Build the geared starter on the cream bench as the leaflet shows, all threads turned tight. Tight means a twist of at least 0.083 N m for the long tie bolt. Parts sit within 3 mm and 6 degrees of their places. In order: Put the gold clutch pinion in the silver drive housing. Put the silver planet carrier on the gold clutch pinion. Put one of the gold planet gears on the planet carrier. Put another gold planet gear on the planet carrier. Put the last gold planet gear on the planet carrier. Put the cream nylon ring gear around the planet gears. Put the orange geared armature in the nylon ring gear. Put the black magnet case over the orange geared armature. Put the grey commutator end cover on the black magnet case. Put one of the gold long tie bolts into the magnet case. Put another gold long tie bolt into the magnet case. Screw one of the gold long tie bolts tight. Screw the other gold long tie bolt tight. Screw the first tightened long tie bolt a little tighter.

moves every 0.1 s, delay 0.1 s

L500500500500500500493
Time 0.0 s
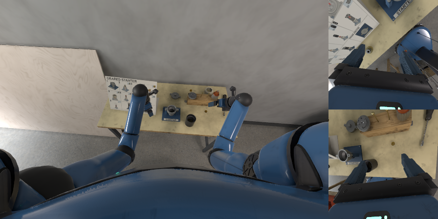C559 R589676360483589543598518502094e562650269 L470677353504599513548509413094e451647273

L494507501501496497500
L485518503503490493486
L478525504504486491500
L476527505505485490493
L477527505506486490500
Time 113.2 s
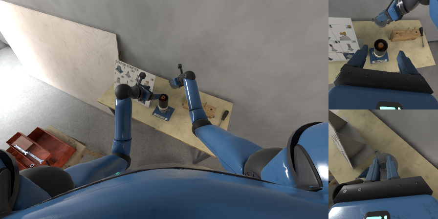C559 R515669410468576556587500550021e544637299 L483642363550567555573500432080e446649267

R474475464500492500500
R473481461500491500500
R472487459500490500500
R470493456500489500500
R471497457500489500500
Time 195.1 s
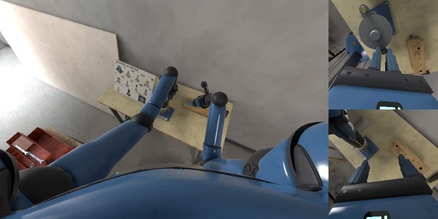C559 R546660360474580554588498547080e552652259 L507674374500600500574500567017e473621302

L500500500500445500500
L500500499500445500500
L500499499500446500500
L500499500500446500500
L500500500500446500500
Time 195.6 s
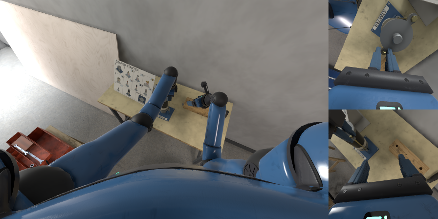C559 R546660360474580554588498547080e552652259 L508673374500600500479500598017e473621302

L500500500500446500500
L500500500501446500500
L500499500501445500500
L500500499500445500500
L500500499500446500500
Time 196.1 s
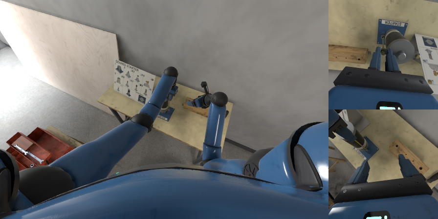C559 R546660360474580554588498547080e552652259 L508674374500600500402500520017e473622302

L500500500500446500500
L500499500500446500500
L500499500500446500500
L500500500500446500500
L499500500500445500500
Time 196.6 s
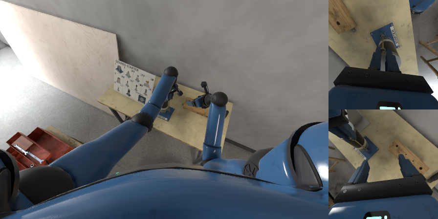C559 R546660360474580554588498547080e552652259 L508674374500600500426499433017e473621302

L499499500501445500500
L500499499501446500500
L500500499500446500483
L500500500500446500500
L500500500500453500500
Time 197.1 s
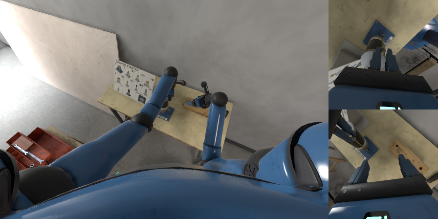C559 R546660360474580554588498547080e552652259 L507674374500600500521500402017e473621302

L500500500500492500500
L500500499500534500500
L500500499500551500500
L500500499500554500500
L500500498500555500500
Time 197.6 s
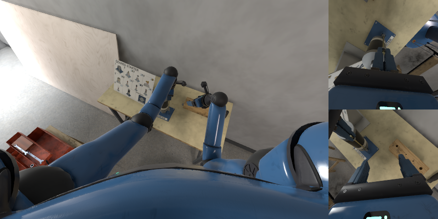C559 R546660360474580554588498547080e552652259 L507674374500600500463500407008e473622302

L500500498499555500500
L500500498499554500500
L500500498500554500500
L500500498500554500500
L500500497499555500500
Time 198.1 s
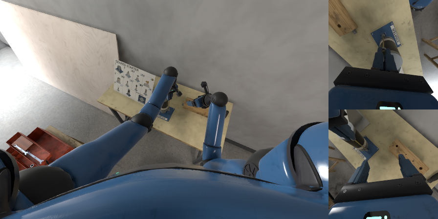C559 R546660360474580554588498547080e552652259 L507674374500600501403500475008e473622301

L500499497499555500500
L499499497499554501500
L499499497500554501500
L499499497500554500500
L499499497499554500500
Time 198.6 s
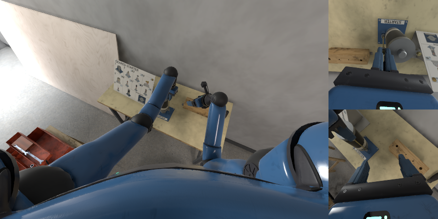C559 R546660360474580554588498547080e552652259 L507674374500600501430500572008e472622301

L499499498499555501500
L499499498500554501500
L499499498500554500500
L498499498500555501500
L498499498500554501500
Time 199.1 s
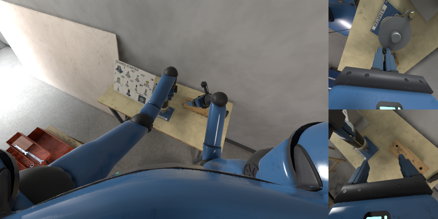C559 R546660360474580554588498547080e552652259 L508674374500600500528500596008e473622301

L498499499499554500500
L499499499499554500510
L499499499500554500508
L499499499500551500500
L499499499500531500500
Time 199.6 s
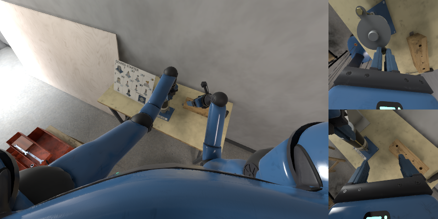C559 R546660360474580554588498547080e552652259 L508674374500600500596500527018e473622302

L500499500500510500500
L500500500
hold
hold
hold
L500499500500477500500
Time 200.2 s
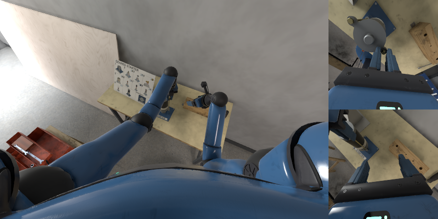C559 R546660360474580554588498547080e552652259 L507674374500600500598500518016e473621302

L500499500500454500500
L500500500500446500500
L500500499500446501500
L500500499500446501500
L500500500500446500500
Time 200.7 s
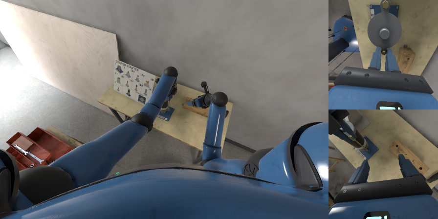C559 R546660360474580554588498547080e552652259 L508674374500600500540500592016e473621302

L500500500500446500500
L500499500500446500500
L500499500500446500500
L500500500500445500500
L500500500500445500500
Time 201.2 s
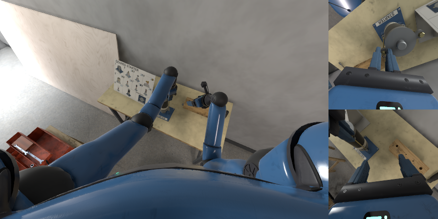C559 R546660360474580554588498547080e552652259 L508674374500600500441500581016e473621302

L500499499500446500500
L500499499500446500500
L500500500500446500500
L500500500500446500500
L499500500500445500500
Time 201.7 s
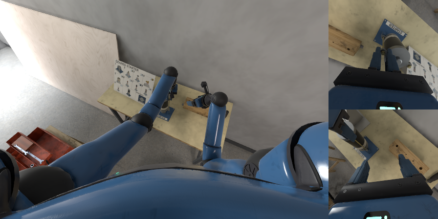C559 R546660360474580554588498547080e552652259 L508674374500600500401500490016e473621302

L500500500500445500500
L500500500500446500500
L500499499500446500500
L500499499500446500500
L500500500500446500500
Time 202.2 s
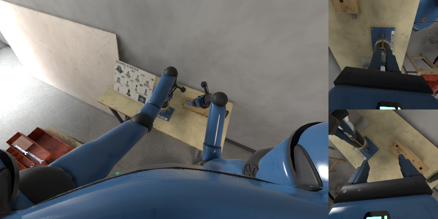C559 R546660360474580554588498547080e552652259 L507674374500600500469500405016e473622302

L500500500500446500483
L500499500500446500500
L500499500500453500500
L500500499500492500500
L500500499500533500500
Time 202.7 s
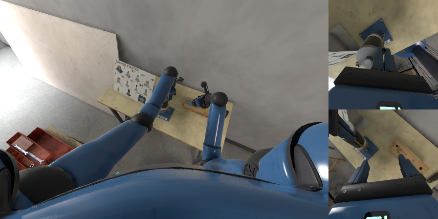C559 R546660360474580554588498547080e552652259 L507673374500600500532500405009e473622302

L500500499500551500500
L500500499500555500500
L500500498500555500500
L500500498500555500500
L500500498500555500500
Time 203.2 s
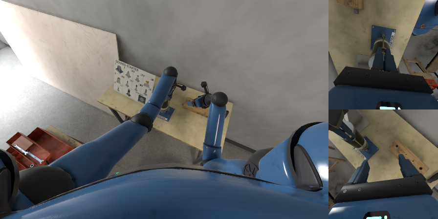C559 R546660360474580554588498547080e552652259 L507674374500600500428500430008e473622301

L500500498500555500500
L500500498500555501500
L500500498500554501500
L500500498499554500500
L499500498499555500500
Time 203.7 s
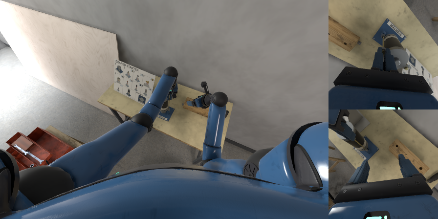C559 R546660360474580554588498547080e552652259 L508674374500600500401500517008e473621302

L499500498500555500500
L499500498500555501500
L499499498500555501500
L499499498499554500500
L499499498499554500500
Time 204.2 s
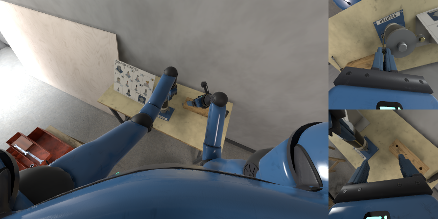C559 R546660360474580554588498547080e552652259 L508674374500600500465500594008e473621302

L499499498500555501500
L499499498500555501500
L499499498500555500500
L499499499500555500500
L499499499500554500510
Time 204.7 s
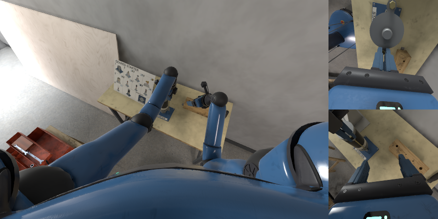C559 R546660360474580554588498547080e552652259 L508674374500600500564500577008e473622301

L499499499500554500508
L499499499500551500500
L499499499500532500500
hold
hold
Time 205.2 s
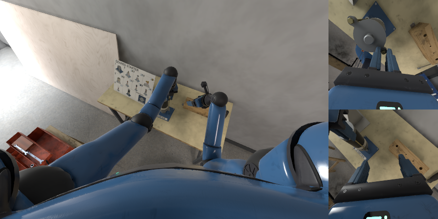C559 R546660360474580554588498547080e552652259 L507673374500600500598500518016e473622302

hold
hold
hold
L500500500500477500500
L500500500500454500500
L500500500500446500500
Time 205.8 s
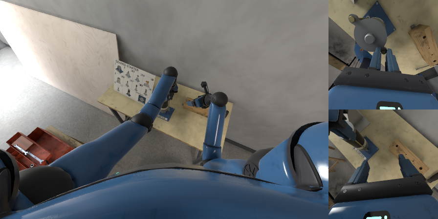C559 R546660360474580554588498547080e552652259 L507674374500600500591500542016e473622302

L500499500500446500500
L500499499500446500500
L500500499500446500500
L500500500500446500500
L500500500500446500500
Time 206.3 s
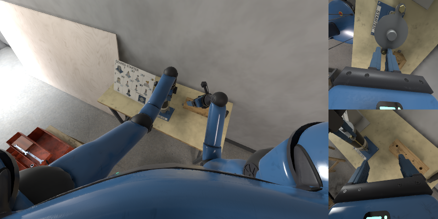C559 R546660360474580554588498547080e552652259 L507674374500600500500500600016e473622302

L500499500500445500500
L500500500500445500500
L500500500500446500500
L500499499500446500500
L500499499500446500500
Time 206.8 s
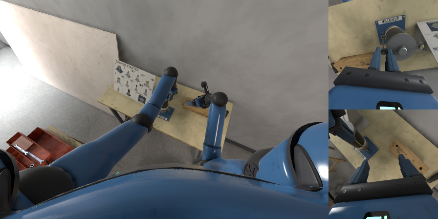C559 R546660360474580554588498547080e552652259 L507674374500600500419500558016e473622302

L500500500500446500500
L500500500500445500500
L500499500500445500500
L500500500500446500500
L500500500500446499500
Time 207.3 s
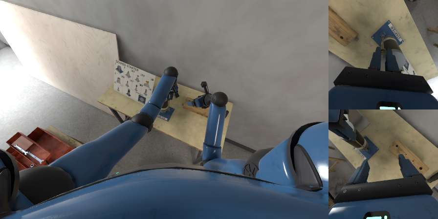C559 R546660360474580554588498547080e552652259 L508673374499600500409499459016e473621302

L499500500500446500500
L499499499500446500500
L500499499501446500500
L500500500500445500483
L500500500500445500500
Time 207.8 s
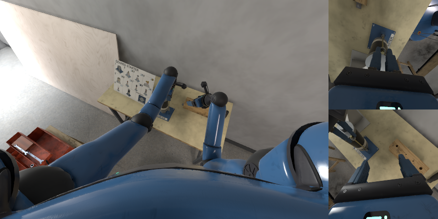C559 R546660360474580554588498547080e552652259 L507674374500600500489500401016e473621302

L500500500500453500500
L500500499500492500500
L500499499500534500500
L500499499500552500500
L500499499500554500500
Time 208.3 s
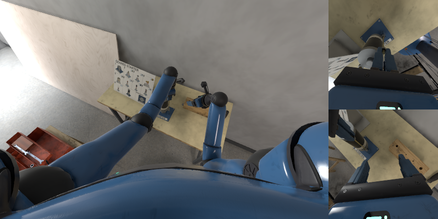C559 R546660360474580554588498547080e552652259 L507674374500600500503500400010e473621302

L500499498500554500500
L500499498500554500500
L500499498500554500500
L500499498500555500500
L500499498500555500500
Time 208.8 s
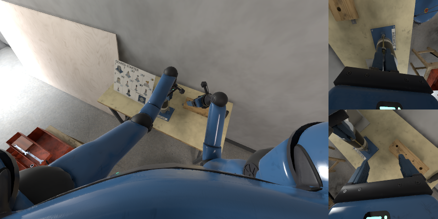C559 R546660360474580554588498547080e552652259 L507674374500600500415500447010e473622301

L500499497499554500500
L500499497499554500500
L500499497499555500500
L499499497500554501500
L499499497500554501500
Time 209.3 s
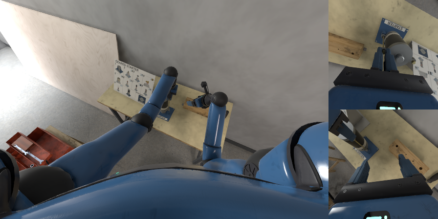C559 R546660360474580554588498547080e552652259 L508674374500600500412500547010e473622301

L499499497499554500500
L499499498499555500500
L499499498500555501500
L499499498500554501500
L498499498499554500500
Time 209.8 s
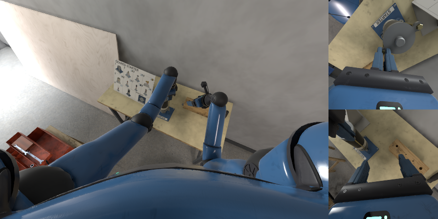C559 R546660360474580554588498547080e552652259 L508674374500600500496500600010e473622301

L498499498499554500500
L498499499500554501500
L499499499500554501510
L499499499500554500507
L499499499500551500500
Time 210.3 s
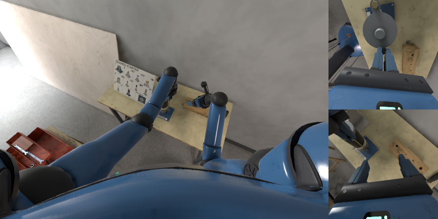C559 R546660360474580554588498547080e552652259 L508674374500600500584500554011e473622302

L499499500500531500500
L500500500500510500500
hold
L500500500500500500500
hold
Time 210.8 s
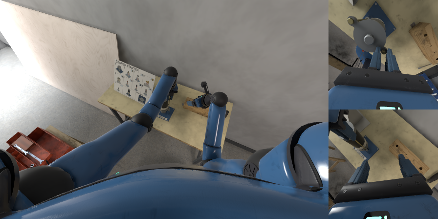C559 R546660360474580554588498547080e552652259 L507674374500600500598500518017e473622302

hold
L500499499500477500500
L500499499500453500500
L500500500500446500500
L500500500500446500500
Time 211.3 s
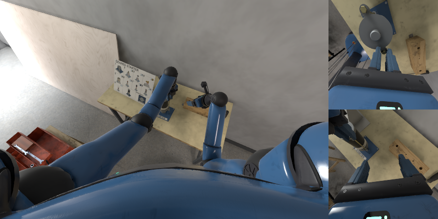C559 R546660360474580554588498547080e552652259 L507674374500600500574500568017e473622302

L500499500500446500500
L500500500500446500500
L500500500500446500500
L500499499500445500500
L500499499500446500500
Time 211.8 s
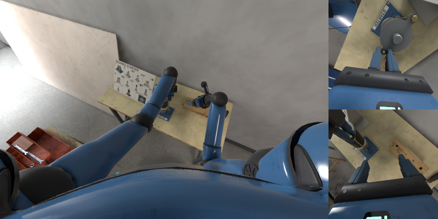C559 R546660360474580554588498547080e552652259 L508673374500600500469500595017e473622302

L500500500500446500500
L500500500500445500500
L500500500500446500500
L500500500500446500500
L500499500500446500500
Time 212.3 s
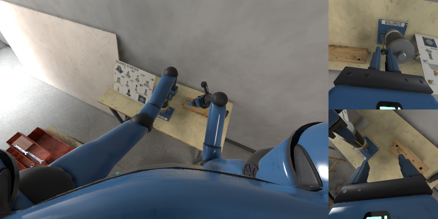C559 R546660360474580554588498547080e552652259 L507674374500600500405500531017e473622302

L500499499500446500500
L500500499500445500500
L500500500500445500500
L500499500500446500500
L500499500500446500500
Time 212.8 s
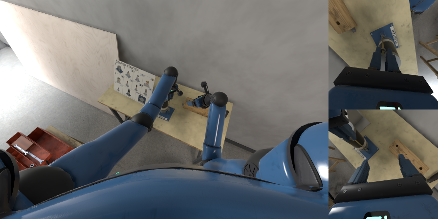C559 R546660360474580554588498547080e552652259 L508673374500600500433499426017e473621302

L500500500501446500500
L499500500501445500500
L500500499500446500483
L500500499500446500500
L500500500500453500500
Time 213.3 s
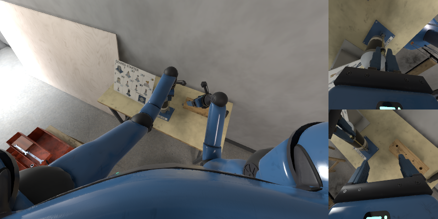C559 R546660360474580554588498547080e552652259 L507674374500600500530500404014e473621302

L500500500500492500500
L500499499500534500500
L500499499500551500500
L500499499500554500500
L500499498500555500500
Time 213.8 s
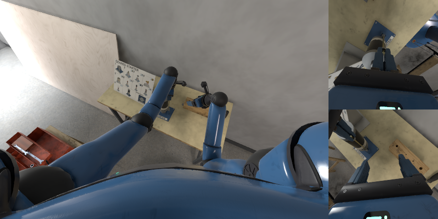C559 R546660360474580554588498547080e552652259 L507674374500600500473500404008e473621302

L500499498500555500500
L500499498499554500500
L500499498499554500500
L500499498499554500500
L500499498499554500500
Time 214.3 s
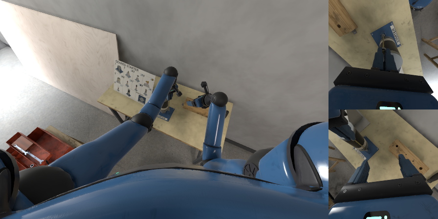C559 R546660360474580554588498547080e552652259 L507674374500600500401500486008e473621302

L500499497500554500500
L499499497500555500500
L499499497499555500500
L499499497499554501500
L499499498499554501500
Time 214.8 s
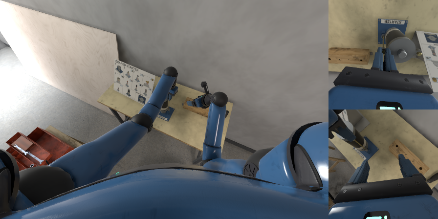C559 R546660360474580554588498547080e552652259 L508674374500600500430500572008e473622301

L499499498499555500500
L499499498500554500500
L499499498500554500500
L499499498500554501500
L498499498500554501500
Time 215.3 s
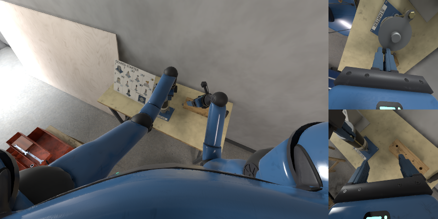C559 R546660360474580554588498547080e552652259 L508674374500600500527500596008e473622301

L499499499500555500500
L499499499500555500510
L499499499500554500508
L499499499500550500500
L499499499500531500500
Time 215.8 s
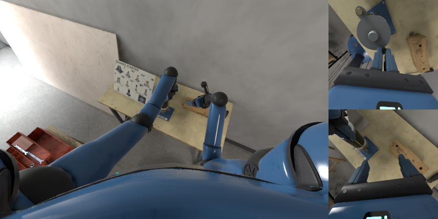C559 R546660360474580554588498547080e552652259 L508674374500600500596500527018e473622302

hold
hold
L500500500500500500500
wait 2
L500499500500477500500
L500499500500453500500
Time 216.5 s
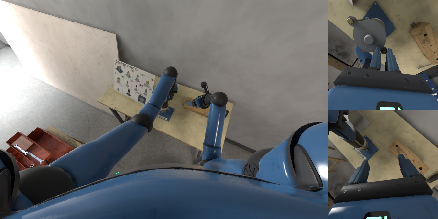C559 R546660360474580554588498547080e552652259 L507674374500600500597500523016e473622302

L500499500500446500500
L500500500500446500500
L500500500500446500500
L500500499500446500500
L500499499500446500500
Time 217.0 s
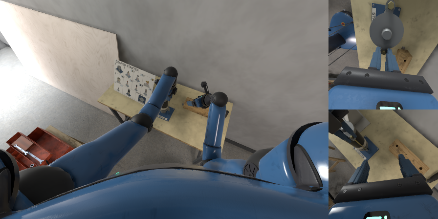C559 R546660360474580554588498547080e552652259 L507674374500600500531500595016e473622302

L500499500500445500500
L500500500500445500500
L500500500500446500500
L500500500500446500500
L500499500500446500500
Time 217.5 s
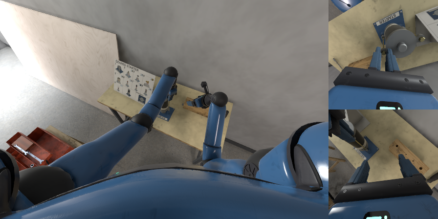C559 R546660360474580554588498547080e552652259 L507674374500600500433500574016e473622302

L500499499500446500500
L500500499500446500500
L500500500500446500500
L500499500500446500500
L500500500500445500500
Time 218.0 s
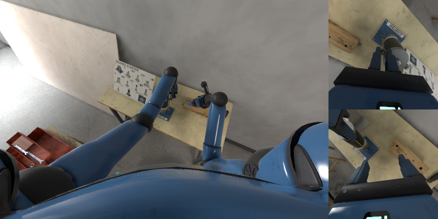C559 R546660360474580554588498547080e552652259 L508673374500600500405499469016e473621302

L500500500500445500500
L500499500501446500500
L500500500501446500500
L500500499500446500500
L500499499500446500483
